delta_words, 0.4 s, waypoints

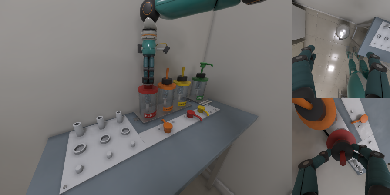R 9 98 439, -2 100 -2, 1 -2 -100, 44, tips 0 -30 144, 12 32 147, -12 32 146. L -474 -74 -25, 0 100 0, 71 0 70, 126, tips 0 75 145, 12 -74 147, -12 -74 147. Base. Head -45 24. Camera 296, 0 41 91, 100 0 0

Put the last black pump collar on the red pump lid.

R down 2 tipaway 0 close 15t500531488i500474492m500474492 L right 0 B500500500 E501500
